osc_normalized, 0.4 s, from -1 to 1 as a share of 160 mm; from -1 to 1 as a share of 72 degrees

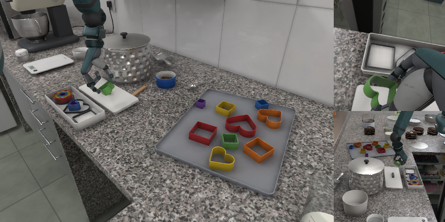R 403 263 97, 36 -40 -84, -88 16 -44, 31, tips 14 14 125, 15 78 125, 6 44 68. Base. Camera 190 -519 498, 43 71 -56, 84 -53 -3

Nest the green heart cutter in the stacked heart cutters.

[-0.367, 0.221, -0.043, -0.008, 0.183, 0.393, 0.66, 0.000, 0.000, 0.000, 0.000, 0.000, 0.000, 0.000, 0.000, 0.000, 0.000, 0.000, 0.000]
